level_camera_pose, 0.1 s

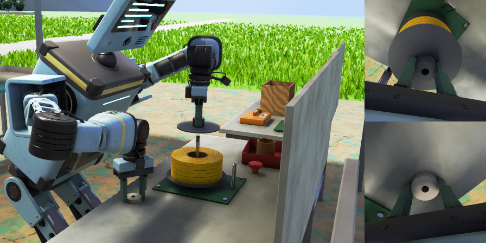R -132 546 1189, -1 100 0, -85 -1 -52, 48. L 62 344 1332, 0 100 0, -7 0 -100, 35. Base. Camera 1361, 1 25 97, 100 -3 0
R467636547499600500415499448048 L516586583500600500493500400035 B500500500

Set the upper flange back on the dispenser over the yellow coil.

R467637547499600500415500448038 L516587583500600500493500400001
